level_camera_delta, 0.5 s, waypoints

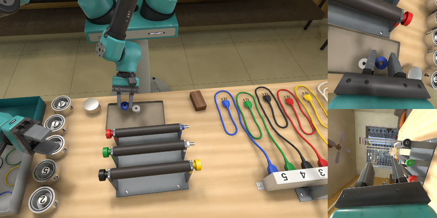R -297 504 235, 95 -11 -30, 3 97 -26, 44. L -136 641 458, -6 71 -70, -98 -17 -9, 31. Camera 714, 1 83 56, 100 -2 0

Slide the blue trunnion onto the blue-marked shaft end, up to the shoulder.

R500500500500500500500 L618478482525469554470
